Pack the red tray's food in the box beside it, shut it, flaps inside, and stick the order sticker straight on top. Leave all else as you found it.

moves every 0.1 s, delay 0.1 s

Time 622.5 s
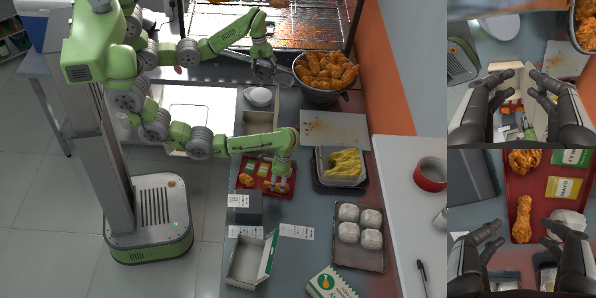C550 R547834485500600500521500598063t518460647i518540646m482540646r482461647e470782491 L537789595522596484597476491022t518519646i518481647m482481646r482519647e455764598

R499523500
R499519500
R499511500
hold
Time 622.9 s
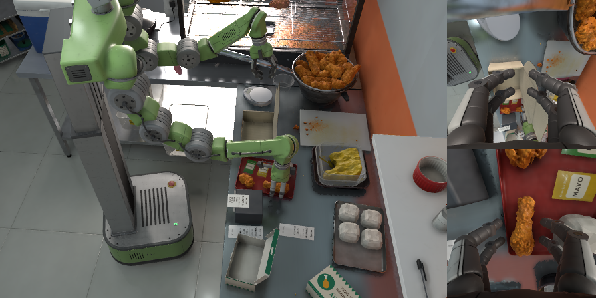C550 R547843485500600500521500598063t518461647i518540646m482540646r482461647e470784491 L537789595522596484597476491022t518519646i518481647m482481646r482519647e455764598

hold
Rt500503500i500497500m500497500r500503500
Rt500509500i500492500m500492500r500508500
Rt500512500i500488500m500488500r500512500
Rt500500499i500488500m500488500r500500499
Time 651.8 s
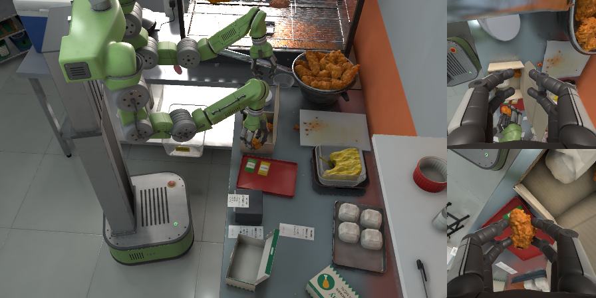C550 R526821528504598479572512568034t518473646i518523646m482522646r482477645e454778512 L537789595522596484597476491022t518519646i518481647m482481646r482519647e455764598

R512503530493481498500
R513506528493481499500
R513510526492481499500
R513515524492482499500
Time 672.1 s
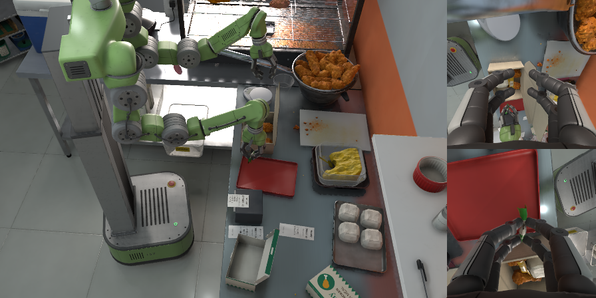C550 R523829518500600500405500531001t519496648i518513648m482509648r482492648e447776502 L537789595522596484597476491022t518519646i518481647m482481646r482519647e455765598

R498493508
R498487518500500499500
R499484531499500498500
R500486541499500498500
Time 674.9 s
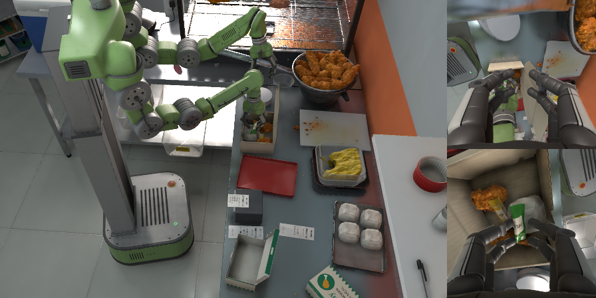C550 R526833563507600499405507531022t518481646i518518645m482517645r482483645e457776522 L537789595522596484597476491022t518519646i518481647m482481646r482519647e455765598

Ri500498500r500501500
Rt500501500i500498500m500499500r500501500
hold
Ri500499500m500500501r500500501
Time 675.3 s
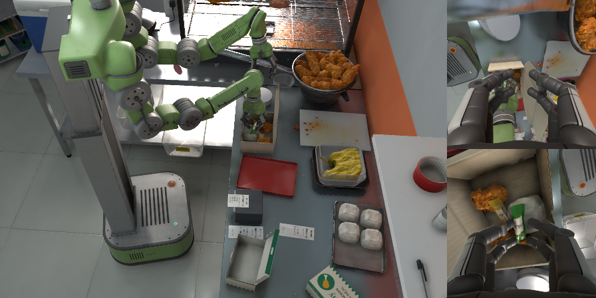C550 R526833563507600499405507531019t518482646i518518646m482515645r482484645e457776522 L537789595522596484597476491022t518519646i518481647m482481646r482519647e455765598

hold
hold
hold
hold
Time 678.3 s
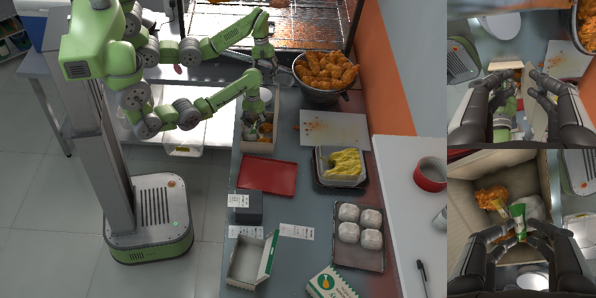C550 R526828563512599500405511530018t518483646i518517646m482516646r482484646e455776521 L540791594515597482598483491022t518519646i518481647m482481646r482519647e460761598

R503448497501495488500t500508498i500488496m500488496r500512496e489489495 L528516488497500516500e526482500
R506442497501495488500t500500501i500501501m500501501r500499501e492485496 L523521487498500513500
R508441496501495490500i500504502e498482498 L515526488498500508500
R511441496502494492500e503489501 L507525491499499503500e510491497
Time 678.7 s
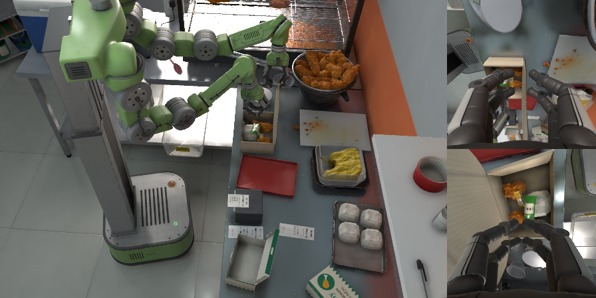C550 R529806562528596503406526524011t518486646i518513646m482512646r482488646e451771519 L549800589497597478600501491022t518519646i518481647m482481646r482519647e475752598

R513442495502494495500r500497501 L501523493t500498501i500503500m500502501r500496500
R517443495501494498500 L499513496t500496501i500506500m500504501r500494500
R521446495501495500500 Lt500495500m500505500r500494500
R530450494502495503500 L499500500t500494500i500506500m500506500r500494500
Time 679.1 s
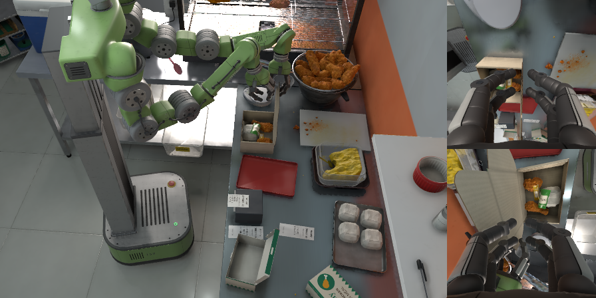C550 R536783560532595508406530516013t518485647i518514646m482515646r482486647e458760521 L550806587497597478600501492014t518515647i518485647m482484647r482514647e475752597

R537459493503495505500 Lt500494500i500506500m500506500r500494500
R542481492503495507500e540460499 Lt500495500i500506500m500506500r500494500e501500500
R541505492503495507500 Lt500494500i500506500m500506500r500494500
R529521494503496506500 Lt500494500i500506500m500506500r500495500
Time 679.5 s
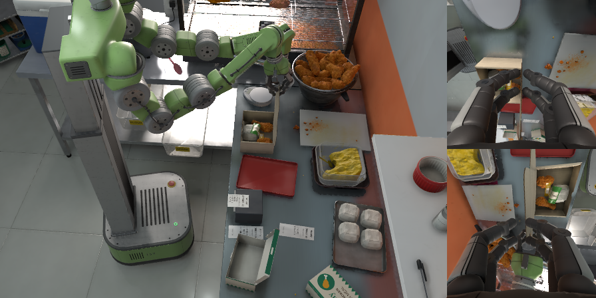C550 R553774558521597514403520510013t518485647i518514646m482515646r482485647e474744521 L550806587497597478600501492001t518508647i518492647m482491647r482508647e475753597

R514525497502497504500 Lt500499499i500503499m500503499r500497499
R503517499501499502500 L496499499500497500500t500496497i500508496m500507496r500492496
L494499499500493500500t500493495i500513493m500512493r500488493
R498501500 L494498499500489500500t500491495m500513493r500487493
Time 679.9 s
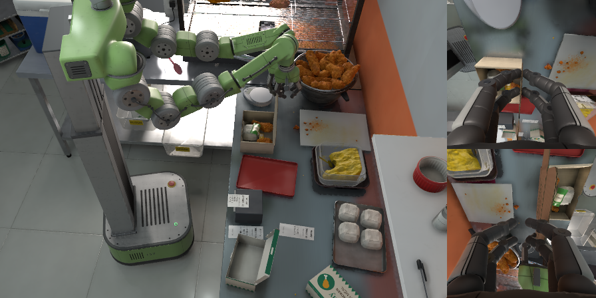C550 R557781557517597516402515508013t518485647i518514646m482515646r482485647e478745520 L550807587498597478600501497000t518507646i518494647m482492646r482506647e474755597

L494498500500486500500
L494498500500485500500
R497500500i500501500 L493499499500485500500
R488499500500500497500 L494498499500487500500
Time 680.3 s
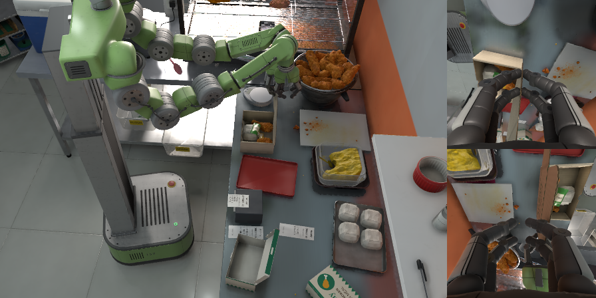C550 R556781557517597516402516508013t518485647i518514646m482515646r482485647e478746520 L548806587503597478599501517000t518507646i518494646m482492646r482505646e470760597

R478499501500500494500 L495498499500490500500
R469501502499500490500i500501501 L496498499500494500500
R466504503499500486500i500502501 Lt500491496r500491495
R468510503498500483500
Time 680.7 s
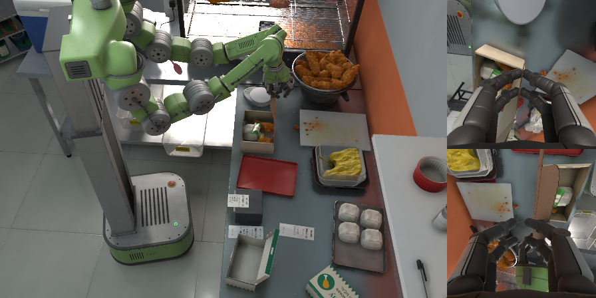C550 R546781558530594515405529508012t518485647i518513646m482515646r482485647e465757519 L547807587505597478597501526000t518508646i518494646m482490646r482503645e468763596

R473516502498500482500
R479522501498500481500i500504501
R484525501498500482500 Lm500515494r500492497
R491527500499500487500i500505501
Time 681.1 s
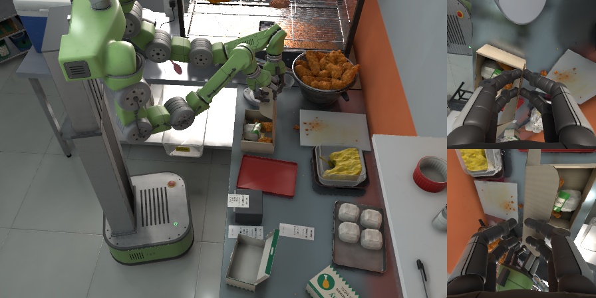C550 R538788559553584513415553507013t518485647i518513646m482515646r482485647e447773515 L547806587505597478597501526000t518508646i518494646m482490646r482504645e468762596

R498523500500500492500
R500509499i500505502
R499494498500500500500i500506502
R502481491500500505500i500507503
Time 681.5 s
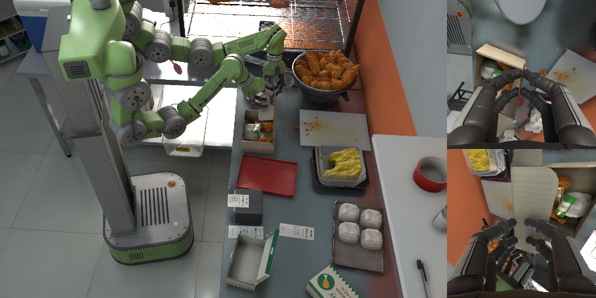C550 R538792558559580513419559507013t518485647i518513646m482515646r482485647e443777513 L547807587505597478597501526000t518508646i518494646m482491646r482504646e468762597

R505476483500500509500 Lt500493497i500508496m500511495r500493497
R506477481501500510500 Lt500498499i500503499m500504499r500497499
R505483484501500509500 Lt500501500i500499500m500499500r500500499
R502490490i500498499 Lt500501500i500499500m500498500r500501500
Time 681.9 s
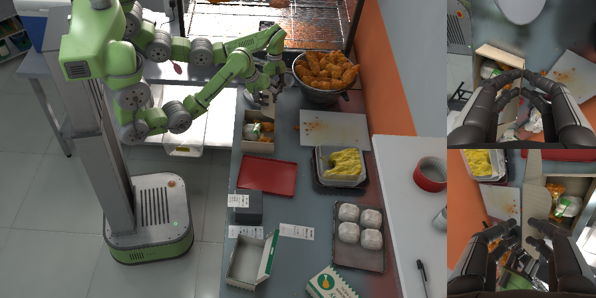C550 R540784552548586514412548507018t518485647i518519648m482515646r482485647e450769513 L547806587505597478596501526000t518509646i518494647m482491647r482506647e468762597

Ri500497499 Lt500502500i500498500m500498500r500501500
Ri500497499 Lt500502500i500497500m500498500r500502500
R499498500500500500500i500498499 Lt500505500i500493500m500495500r500507500
Lt500505500m500496500r500508500
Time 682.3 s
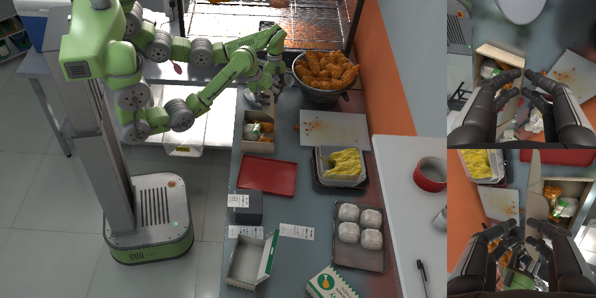C550 R540783551547587514412546507015t518485647i518516647m482515646r482485647e451768513 L547806587505597478596501526007t518513647i518490646m482487647r482508646e468762596

Lt500504499i500495500
Lt500503499
hold
Lt500499500
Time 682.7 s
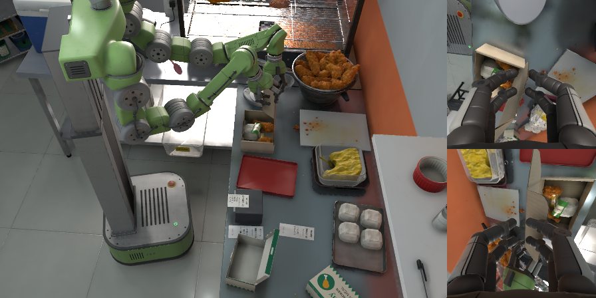C550 R540783551547587514412546507015t518485647i518515647m482515646r482485647e451768513 L547806587505597478596501526017t518518646i518485646m482485647r482515646e468762596

R501500495502500501500t500497500i500503500m500503500r500497500
R505500485506499505500
R511500473510498509500r500497500 Lt500498501
R514502465513498512500
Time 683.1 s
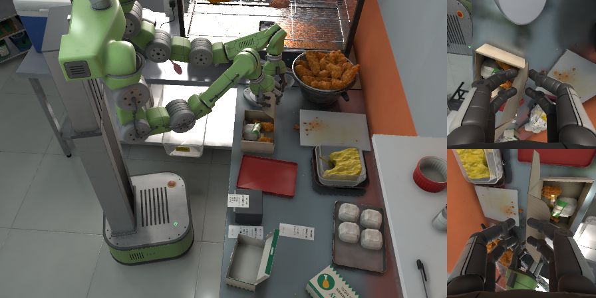C550 R542783546541589521409540509020t518482647i518518647m482517647r482483647e454767510 L547806587505597478596501526016t518517647i518485646m482485647r482515647e468762596

R514506461514498513500
R510512461515498514500
R505517463515497514500
R500522466514497514500 Lt500499499
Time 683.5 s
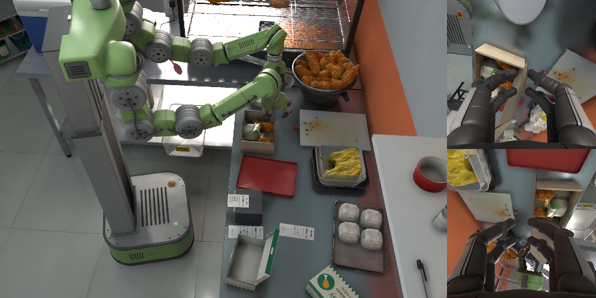C550 R546788531522589540403519512020t518482647i518518647m482518647r482482647e463765500 L547806587505597478596501526015t518516647i518485646m482485647r482515647e468762596

R496527471513498513500
R495533481510499511500
R495534491506499508500e507515492 Le502498500
R497530502503499504500e506522499 Le502497500
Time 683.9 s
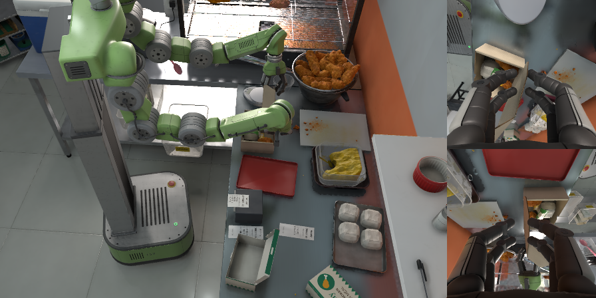C550 R545801523507584554401501511021t518482647i518518647m482518647r482482647e466768493 L547806586505598478596501526015t518516647i518485646m482485647r482515647e468762596

R499521507 L498499501
R499510506 Lt501500500
hold
hold
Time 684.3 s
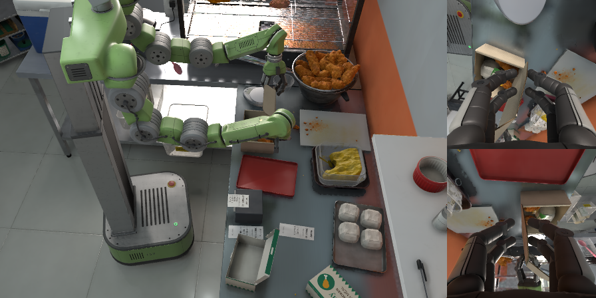C550 R545807524506584555401500511020t518482647i518518647m482518647r482482647e466773494 L547806587505597478596501526015t519516647i518485646m482485647r482515647e468762596

Rt500505500i500496500m500496500r500505500
Ri500495500m500495500
Rt500506500i500495500m500495500r500505500 Lt499500500
Rt500506500i500495500m500500499r500505500
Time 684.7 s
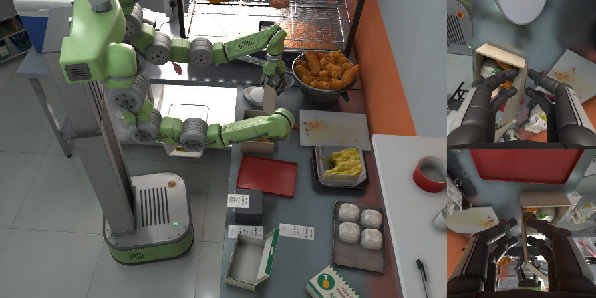C550 R545806524506584554401500511011t518487647i518514647m482515647r482486647e466773494 L547806587505597478596501526015t519516647i518485646m482485647r482515647e468762596

Rt500505500i500495500m500501500r500505500
Rt500506500i500495500r500506500
Rt500505500i500495500r500506500
Rt500501499i500498499m500499499r500502499
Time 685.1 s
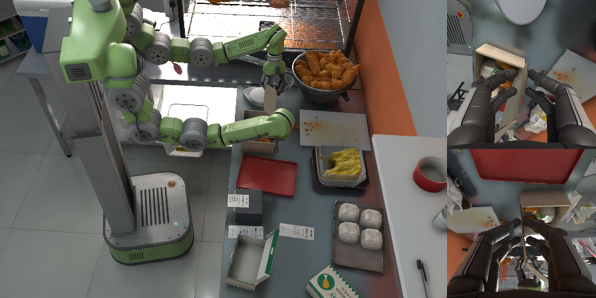C550 R545806524506584554401500511000t518494647i518510647m482516647r482493647e466773494 L547806587505597478596501526015t518516647i518485646m482485647r482515647e468762596

Rt500503498i500494497m500494498r500505497 Lt500499499
Rt500507496i500489495m500489496r500509495
Rt500509496i500487494m500488496r500510495
hold
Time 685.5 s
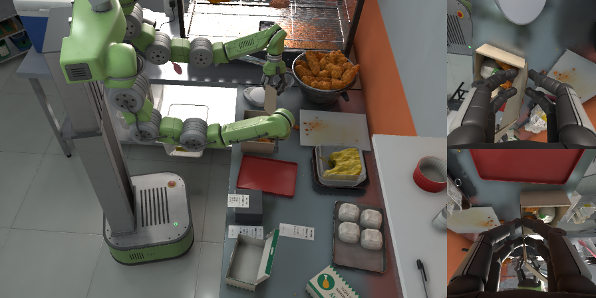C550 R545807524506584554401500511000t518494646i518508646m482511645r482497644e466773494 L547806587505597478596501526015t518516646i518485646m482485647r482515647e468762596

L499499500500501499500
L499499500500502499500
R498499500500503500500m500492496 L498499500500499498500
R495499501500510500500 L495499499498493496500t501499500
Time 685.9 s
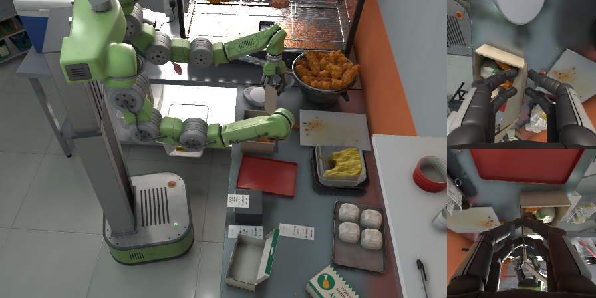C550 R545807524507584554401500512000t518495646i518508646m482511645r482497644e466774494 L547806587506597478597500526015t518516646i518485646m482485647r482515647e468763596

R492499501500516499500 L493500498497487494500
R490499502500519499500 L491500498496484493500
R490498503500519499500 L491500498496483493500t500498500
R491499504500519500500 L492500497496483493500
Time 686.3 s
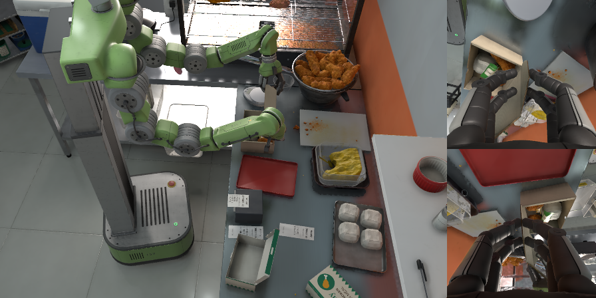C550 R542806525521584551407501536000t518494646i518508646m482511645r482497644e457783495 L545806586520595476589493545016t519517647i518485646m482485647r482515647e459772596

R492499504500519500500 L493500497497484493500
R492499504500519500500 L494501496498483493500t499498500
R492499505500519499500 L493501496497484493500
R492499505501518499500 L493500496495485495500t499498500
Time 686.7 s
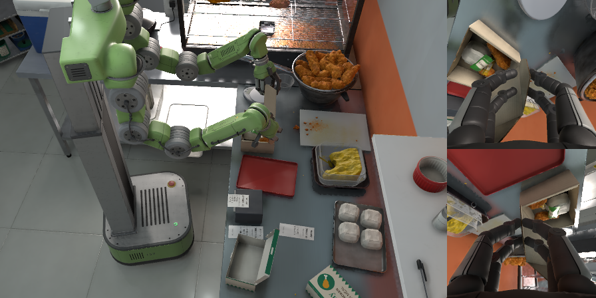C550 R540806526534583543420502560000t518494646i518508646m482511645r482497644e448787497 L543807584534592479575487565015t518517647i518485646m482485647r482515647e451781595

R493500506501519499500 L494500497494485496500
R493500506500519500500 L495500496494486497500t500497499
R494500507500519500500 L495500496494486497500
R494500507501519499500 L495500496493486496500
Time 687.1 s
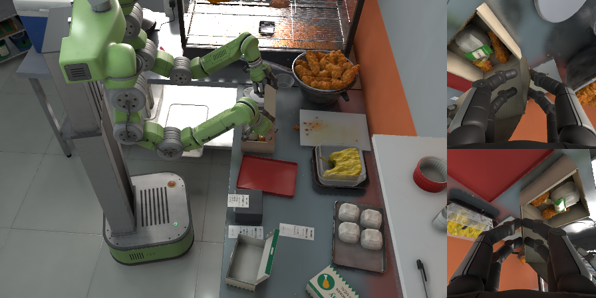C550 R537806528545583533438502579000t518494646i518508646m482511645r482497644e441791499 L541807583543588480559489580015t518516647i518485646m482485647r482515647e445786594

R494500507501519499500 L495500495494486496500
R494499507500519499500 L495501495495487496500
R495499507500519500500 L496501495495487496500t500499499
R496500508501519500500 L497500495495487497500
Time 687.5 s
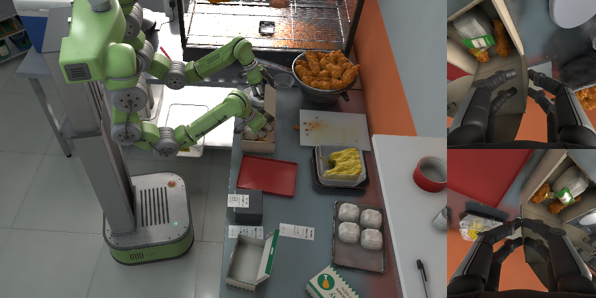C550 R536807530554582520462502592000t518494646i518508646m482511645r482497644e437792501 L540807581552584482542493591014t518515647i518485646m482485647r482515647e439790593

R497500508501519499500 L497500494495486497500
R497500508500518499500 L497500494496486497500
R497500508500518500500 L497500494497487497500
R498499508501519500500 L497500494497487497500
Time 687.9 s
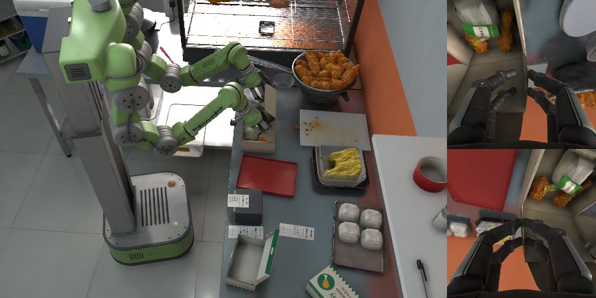C550 R535807533558581506488501599000t518494646i518508646m482510644r482497644e436793503 L540807579558581488523497597014t518515646i518485646m482485647r482516647e435792591

R498499509501519499500 L498500494497486498500t501500500
R499499509501519499500 L498500494498486498500r500498499
R499499507501516500500t500508496i500489495m500493498 L498499495498488499500r500497499
R499499504500509500500 L499499497499493500500
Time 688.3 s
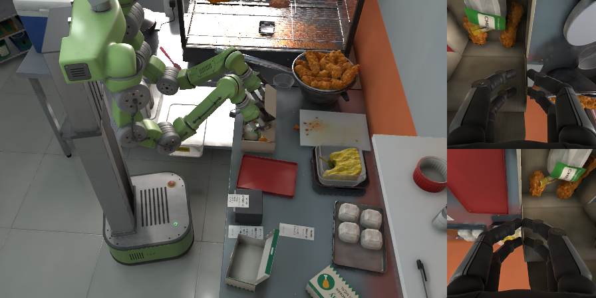C550 R535807536558581492514499599000t518494646i518508646m482510645r482497644e438792508 L539807577562579497504500600015t519516646i518485646m482485647r482517647e433794588

hold
hold
L498499500r500496499
Lt499500500
hold
